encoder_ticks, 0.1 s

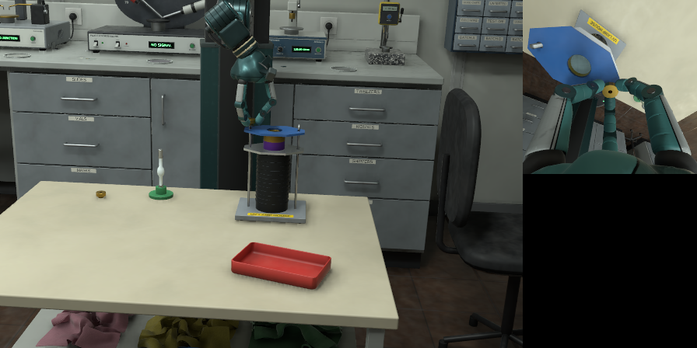R joints 10 31 69 41 -100 95, 552 -9 240, 0 0 -100, -12 -99 0, 19, tips 0 -18 152, 16 9 153, -15 9 153. Torso joints 805. Base. Camera 2146 -159 602, -95 11 -30, 10 99 3
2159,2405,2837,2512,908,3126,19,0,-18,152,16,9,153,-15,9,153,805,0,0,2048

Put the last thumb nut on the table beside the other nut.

2159,2406,2861,2515,888,3144,4,0,-8,148,2,1,145,-1,1,145,805,0,0,2048
